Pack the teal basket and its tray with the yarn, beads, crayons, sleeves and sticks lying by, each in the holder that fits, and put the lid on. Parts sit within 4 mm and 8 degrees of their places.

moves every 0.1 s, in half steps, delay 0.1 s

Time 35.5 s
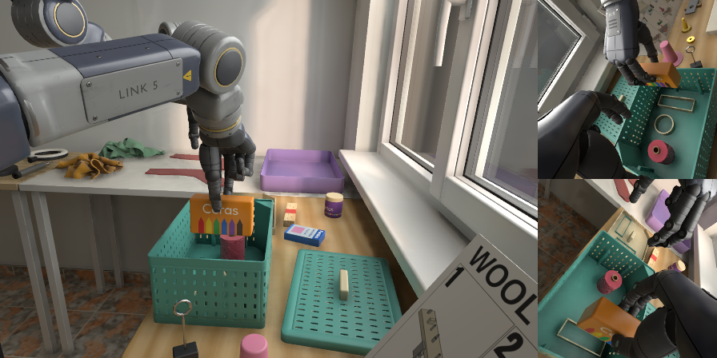C518 R479552376500600495506505600025t514525624i524565626m506566625r491540559l480538554e436514290 L468535414500600500429500571077t515500624i524408625m507407625r490460566l479461559e409511494

R498558499
R500560497
R498562499e486522504
R498560499e486520504
R497558497e486520507
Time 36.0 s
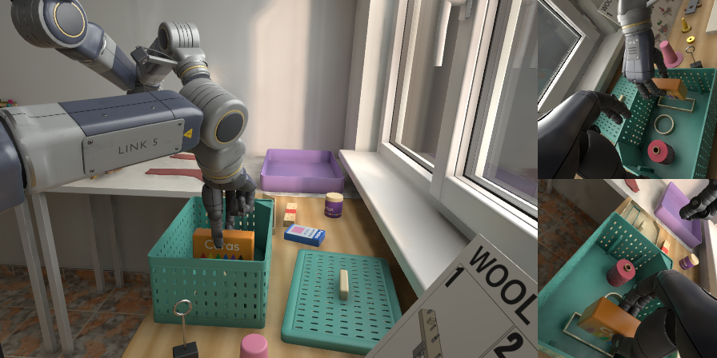C518 R479568375500600495506505600025t514525624i524565626m506566625r491540559l480538554e432521292 L467535414500600500429500571077t515500624i524408625m507407625r490460566l479461559e410511494

R496548499
R497536500
R498518499
hold
R498496499
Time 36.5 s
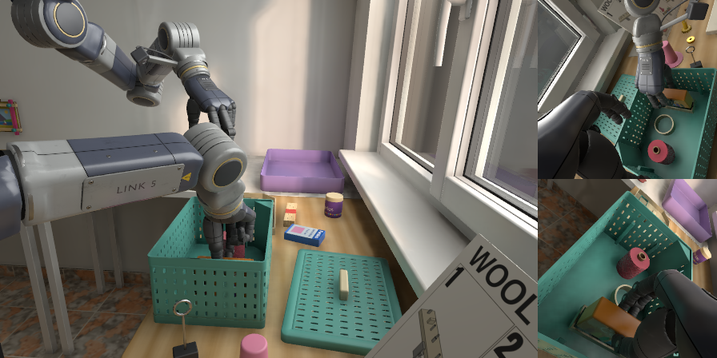C518 R479578375500600495506505600025t514525624i524565626m506566625r491540559l480538554e430524293 L467535414500600500429500571077t515500624i524408625m507407625r490460566l479461559e409511494

hold
hold
hold
R498500499501498498500
R497502497
R495504496501498498500
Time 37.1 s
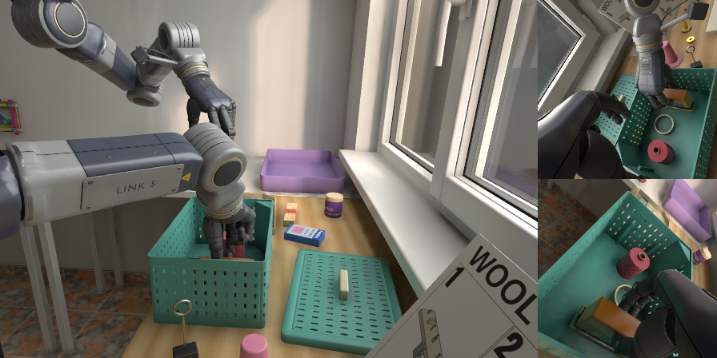C518 R479578375501600495506505600025t514525624i524565626m506566625r491540559l480538554e430524293 L467535414500600500429500571077t515500624i524408625m507407625r490460566l479461559e409511494

R497504497
R499504502
R500504503
hold
R500504500
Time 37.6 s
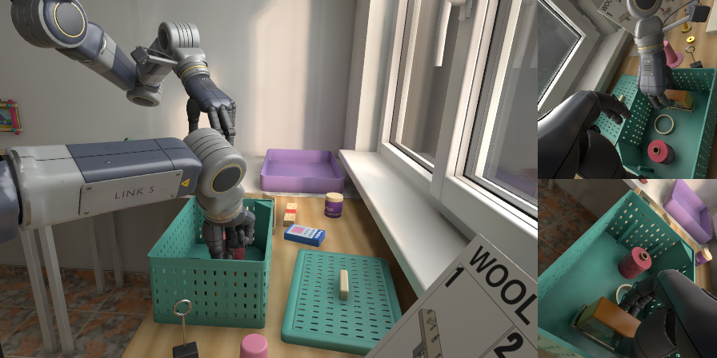C518 R479579376501600496505504600025t515526624i524565626m506566625r491540559l480538554e429525293 L467535414500600500429500571077t515500624i524408625m507407625r490460566l479461559e409511494

R498506499
R497506500
R497508497
R497508497
R498508499
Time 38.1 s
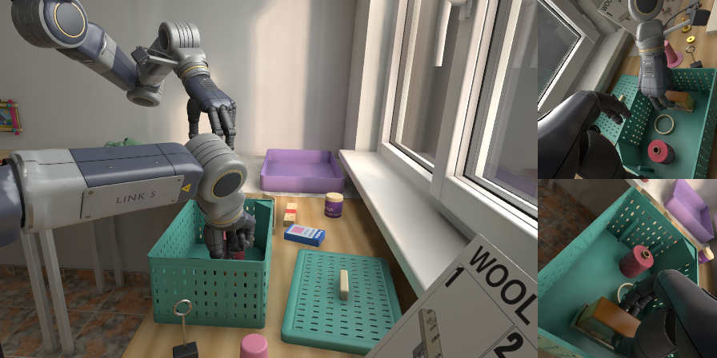C518 R479581375501600496505504600025t515526624i524565626m506566625r491540559l480538554e429526294 L467535414500600500429500571077t515500624i524408625m507407625r490460566l479461559e409511494

R497508500
R497508500
R498506499
R498506499
R498506499
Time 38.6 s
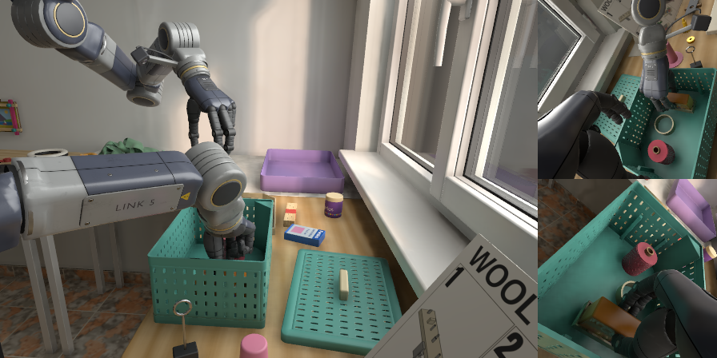C518 R479583376501600496505504600025t515525624i524565626m506565625r491540559l480538554e428527294 L467535414500600500429500571077t515500624i524408625m507407625r490460566l479461559e409511494

R498498499
hold
hold
hold
hold
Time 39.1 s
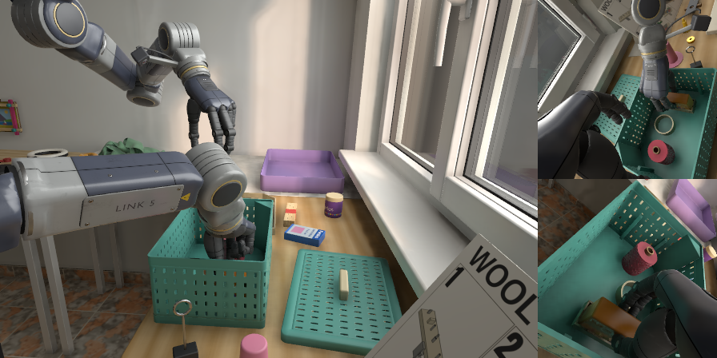C518 R479583375502600496505504600025t514525624i524565625m506565625r491540559l480538554e428527294 L467535414500600500429500571077t515500624i524408625m507407625r490460566l479461559e410511494

hold
R496498499t502516496i499492498m500494498 L515506513500494500500
Rt501507499i500497499m500497499 L534514528498488499500
Rt500499500i500501500m500501500 L553522546498480499500
Rt500498500i500502500m500502500 L568528559500474497500
Rt500497500i500503500m500503500 L577532564500468497500
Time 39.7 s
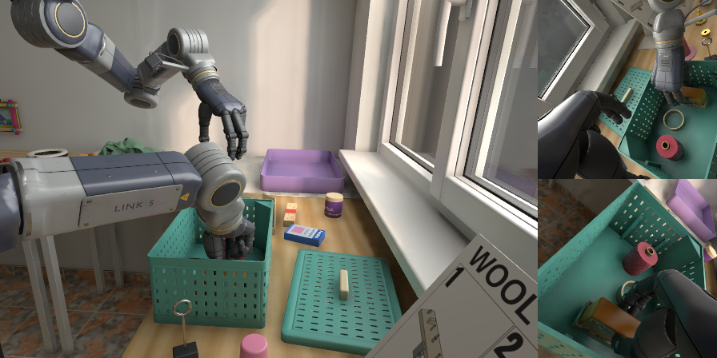C518 R479583375502600496505504600029t514523624i524566626m506567625r491540559l480538554e428527294 L479540423501600499420501560077t515500624i524408625m507407625r490460566l479461559e407514494

R498496499t500497500i500504500m500504500 L577532564498466496500e501510493
R498492499t500496500i500506500m500505500r500500502l500500501 L575530563498464496500e506508492
R498486499t500498500m500504500r500500504l500500503 L574528561499464494500e513510490
R498472499t501500500r500499504 L572528557499464494500e519510487
R498454499 L571528556499464494500
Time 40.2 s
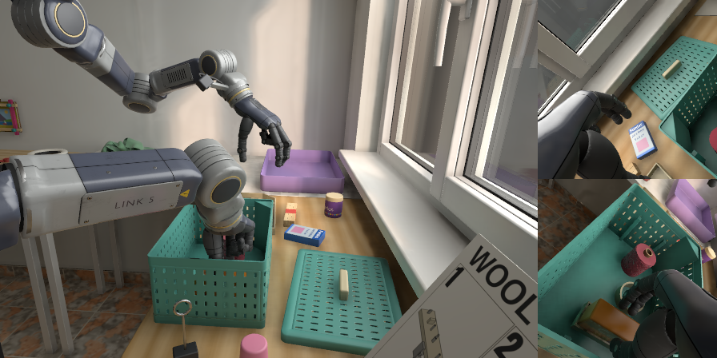C518 R479581376502600496505504600038t514519624i524573626m507572625r491540561l479538556e429526294 L498548439504600498406504534077t515500624i524408625m507407625r490460566l479461559e409517491

R498440499r500500502l500500501 L568526556501464496500
R498434499l500500501 L568528556501464496500
R497430497r500500502 L571526556499464494500
R495432491500504500500l500501501e514472486 L571528556499464494500e542498480
R487438463502514501500r499500502e489482463 L572528557501464496500
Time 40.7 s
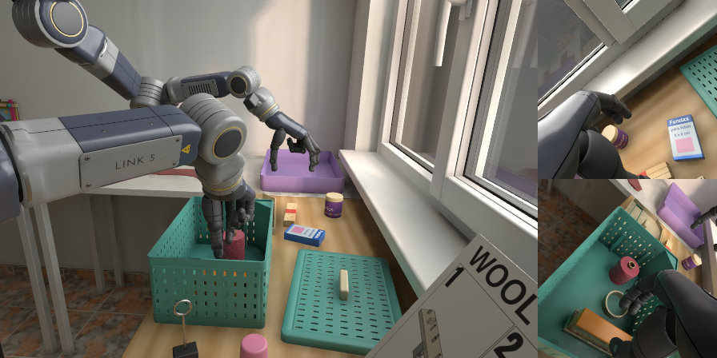C518 R479564375502600496505504600038t515520624i524573626m507573625r491539564l479538558e432520290 L518556455507600499400507501077t515500624i524408625m507407625r490460566l479461559e417518487

R478446432502524501500r499501501l500501501e459496446 L576530558502464494500
R474454416502532501500e440504440 L576530558502464494500
R473460413502534501500l500500501e434504445 L576532558502466494500
R475464417502534501500e433506452 L573532556501470496500
R476464423502534501500e434504458 L564532548501474496500
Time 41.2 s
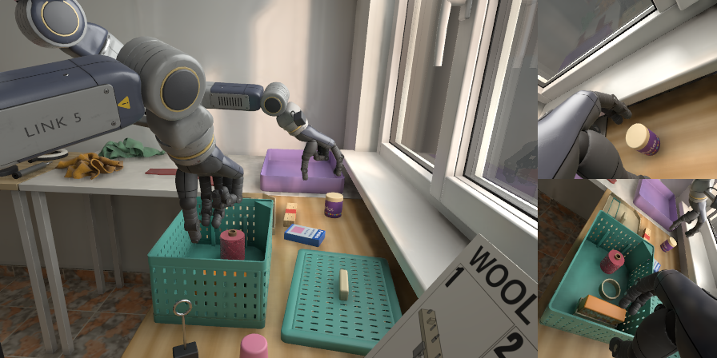C518 R473551356500600497531503595038t515520624i524573626m507573625r490540566l479539559e416520276 L538566472510599503405510469077t515500624i524408625m507407625r490460566l479461559e433515478

R474466424502536501500e434504464 L541530532503484497500
R474466421502536501500e432502469 L520528514503492497500
R474464419500534500500e432502472 L507514504
R474464419501534498500e433498478
R474466421501532498500
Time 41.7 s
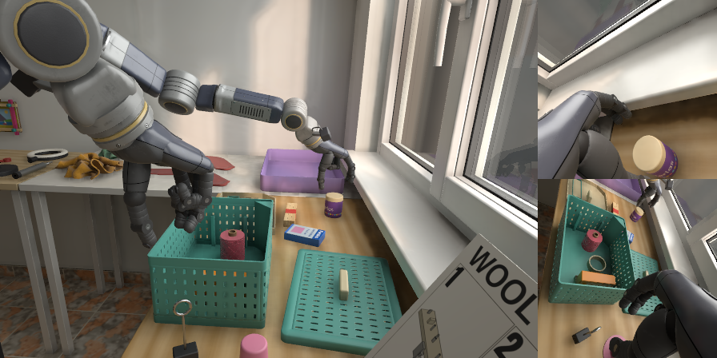C518 R466541333500600499563500578038t515520624i524573626m507573625r490540566l478539560e396521267 L546573478511599505409512459077t515500624i524408625m507407625r490460566l479461559e439513472

R478468427502526501500
R482476443502518501500
R488484461500512500500
R493492481
L497498500
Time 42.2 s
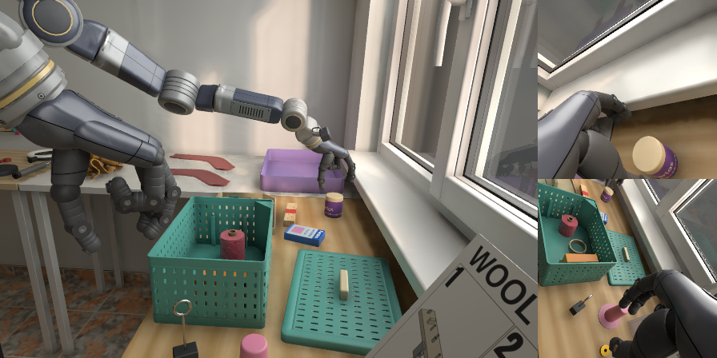C518 R462535319500600501575499567038t515520624i524573626m507573625r490540566l478539560e386521266 L547573478511599505409512459077t515500624i524408625m507407625r490460566l479461559e439513472

R497500500499500502500
hold
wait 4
R499500502
hold
hold
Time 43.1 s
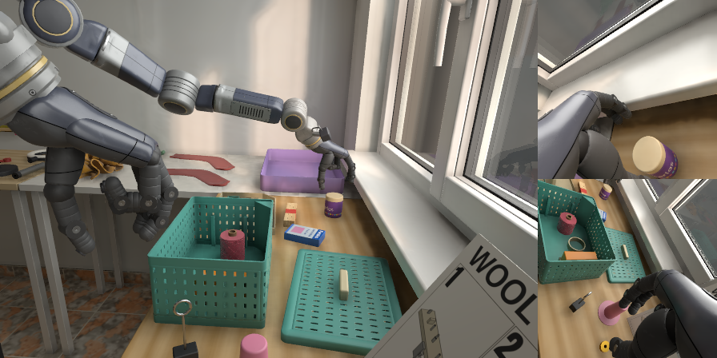C518 R462535320500600500575500567038t515520624i524573626m507573625r490540566l478539560e386521266 L547573478511599505409512459077t515500624i524408625m507407625r490460566l479461559e439513472

hold
L497514500t500494500i500506500m500505500
L498532499
L497542497t500494500i500506500m500505500
L496542499t500495500i500506500m500505500
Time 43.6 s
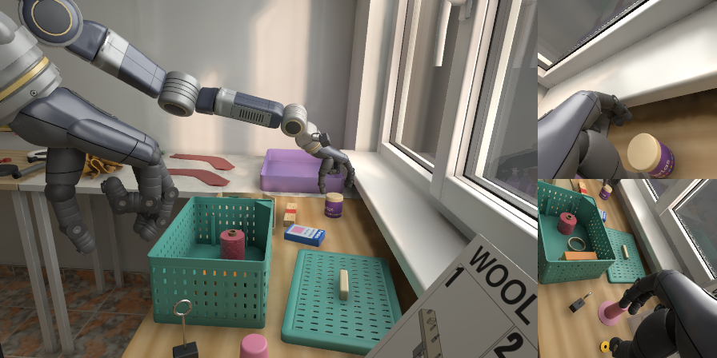C518 R462535320500600500575500567038t515520624i524573626m507573625r490540566l478539560e386521266 L546580478511599505409512459065t515493624i524414625m507412625r490460566l479461559e440515470

L497536500t500495500i500506500m500505500
L497526500t500495500i500505500m500505500
L498512499t500495500i500505500m500505500
L497502500t500496500i500505500m500505500
Lt500496500i500505500m500505500
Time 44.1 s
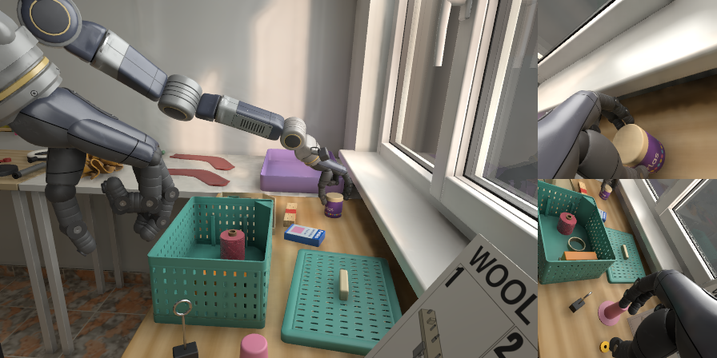C518 R462535320500600500575500567038t515520624i524573626m507573625r490540566l478539560e386521266 L547585478511599505409512459051t515487624i524422625m507420625r490460566l479461559e441516467

Lt500496500i500505500m500505500
Lt500496500i500505500m500505500
Lt500501500i499500500m500505500
Lm500502500
Lt500494500i499503500r500500499
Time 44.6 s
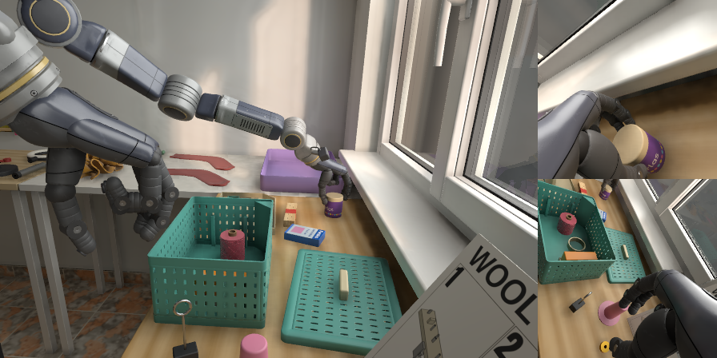C518 R462535320500600500575500567038t515520624i524573626m507573625r490540566l478539560e386521266 L547585478511599505409512459047t515487624i523424625m507425626r490460566l479461559e441516467

Lt501487499i500506500m500503499r500500497l500499498
Lt501483498i500508499m500506498l501500497
L497492500r500500497l501500497
L498482499t501484497i499509498m499508498r500500497l501500498
L498468499r500500497l500500498
L497462500r500500497l500500498
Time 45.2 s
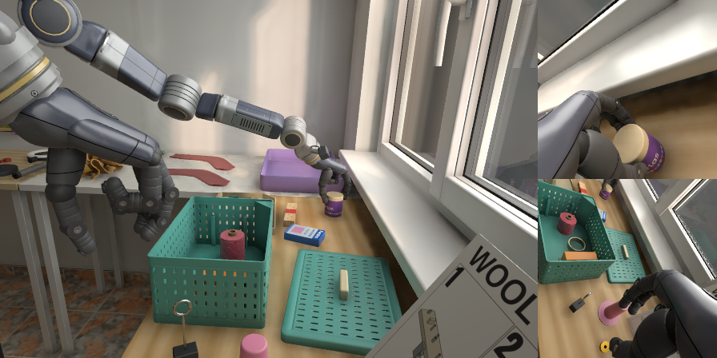C518 R462535320500600500575500567038t515520624i524573626m507573625r490540566l478539560e386521266 L547582478511599505409512459044t515484624i524426625m506426625r490460561l479461555e440516468

L497472500
L497488500r500499497l500499498
hold
hold
L497476500500504500500r500499498l500499498
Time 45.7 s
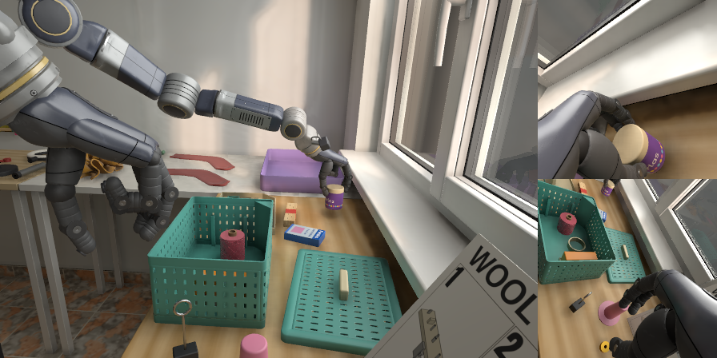C518 R462535320500600500575500567038t515520624i524573626m507573625r490540566l478539560e386521266 L547579478511599505409512459044t515485624i524426625m506426625r490460558l479460553e439515470

L495450496500508500500e494486523
L489424488500516500500e483480536
L479410478500522500500r500498499l500499499e477482541
L469406462500528500500e472486539
L458416447499530502500e471490535
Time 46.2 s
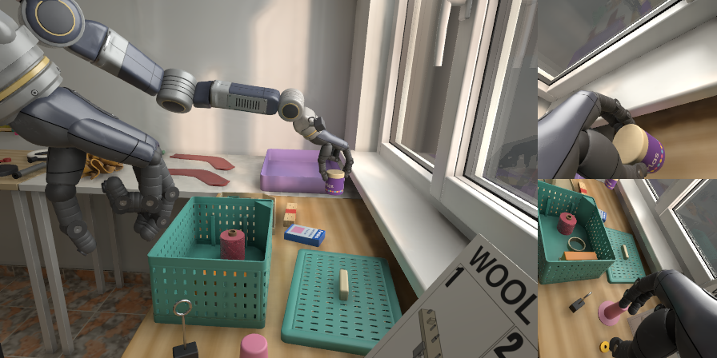C518 R462535320500600500575500567038t515520624i524573626m507573625r490540566l478539560e386521266 L544561474512599504405512472044t515485624i524426625m506426625r490458556l478458551e434512479

L450432432499532502500e469496528
L445450423499534502500e471502523
L440466416499536502500e470508517
L437476414499536502500e473510514
L433484411499536502500e475512508
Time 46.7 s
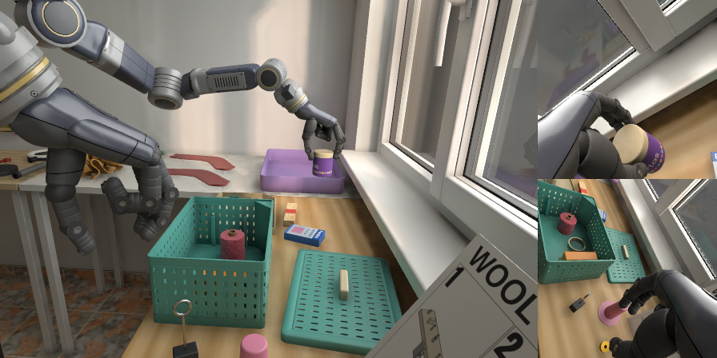C518 R462535320500600500575500567038t515520624i524573626m507573625r490540566l478539560e386521265 L528546453512599500401512506044t515485624i524426625m506426625r490457556l478458550e425513486

L433492411499536502500e478514505
L435496412499538502500e482512503
L435498409499538502500e490510500
L435496412499536502500e494508498
L435496412499536502500e498506496
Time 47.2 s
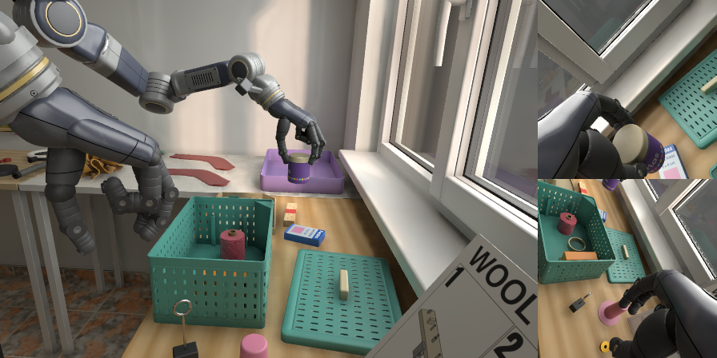C518 R462535320500600500575500567038t515520624i524573626m507573625r490540566l478539560e386521266 L512545431511599496407511536044t515485624i524426625m506426625r490457556l478458550e420516486

L435496412499534502500e505504494
L435498412500532500500
L435498412500532500500
L437498414500530500500
L441502420500526503500e521502484
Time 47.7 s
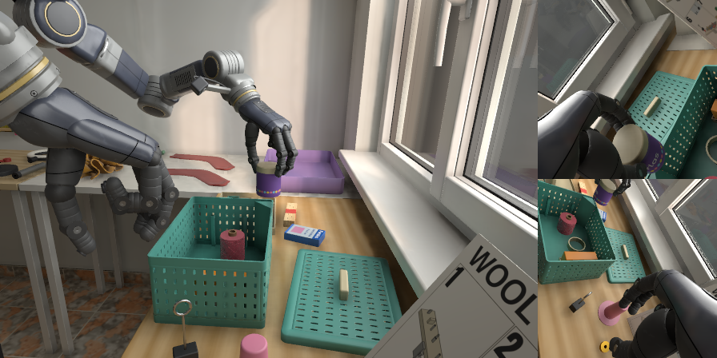C518 R462535320500600500575500567038t515520624i524573626m507573625r490540566l478539560e386521265 L495545407509599493423511563044t515485624i524426625m506426625r490457556l478458550e422518484

L448506428500522503500t500484498m501507499r499499500e521502484
L463510451500514500500e514506486
L476514472500508500500
L489508488
hold
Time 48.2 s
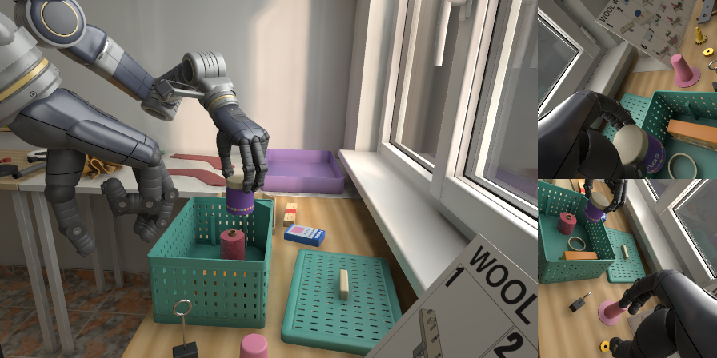C518 R462536319500600500575500567038t515520624i524573626m507573625r490540566l478539560e386521265 L485548393507600493433510574044t515485624i524426625m507426626r490457556l478458550e425519481

hold
hold
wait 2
L499498504
hold
hold
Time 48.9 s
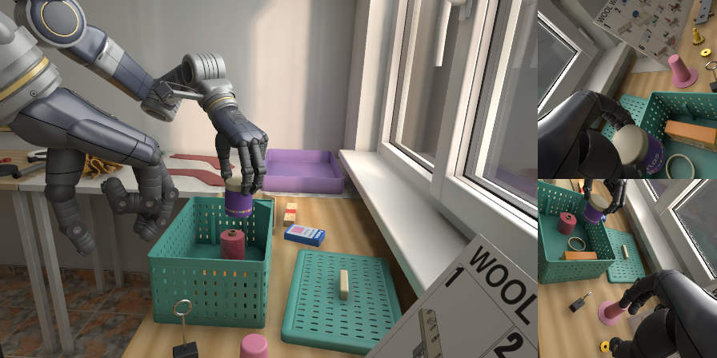C518 R462535320500600500575500567038t515520624i524573626m507573625r490540566l478539560e386521265 L485548393507600493433510573044t514485624i524426625m507426626r490457556l478458550e425519481

hold
L496518499t502484498i498509499m500507498
L491540498500500497500
L493554499
L496558499
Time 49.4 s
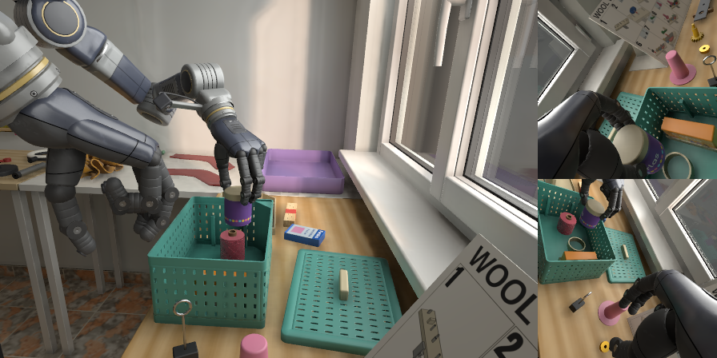C518 R462535320500600500575500567038t515520624i524573626m507573625r490540566l478539560e386521265 L484555393508599493433511573044t515485625i523426626m507426626r490457556l478458550e421524480

L499562502
L499562502e482516493
L497562500
L497558500
L497548500
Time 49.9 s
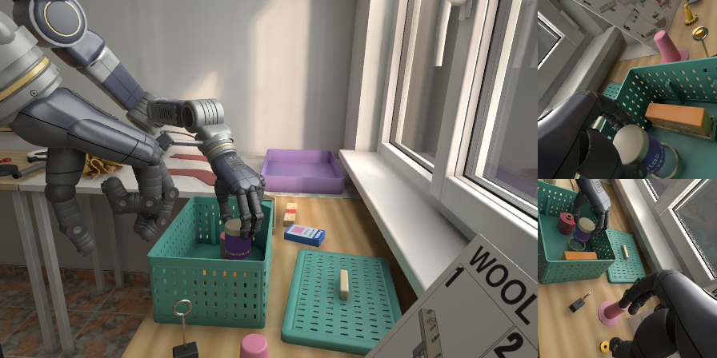C518 R462535320500600500575500567038t515520624i524573626m507573625r490540566l478539560e386521265 L484572392507599493433510573044t515485625i523426626m507426626r490457556l478458550e416529477

L499534502
L499518502
hold
hold
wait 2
L497498500
